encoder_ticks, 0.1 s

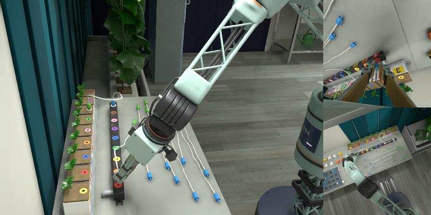R joints -25 53 83 -46 39 100, 983 274 909, 39 -32 -86, 64 77 1, 15. Torso joints 133. Base. Camera 1007 1041 1583, -16 -86 -49, -99 16 4
1765,2656,2994,1522,2489,3190,15,133,0,0,2048

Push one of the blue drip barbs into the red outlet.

1765,2659,2993,1520,2488,3193,0,133,0,0,2048
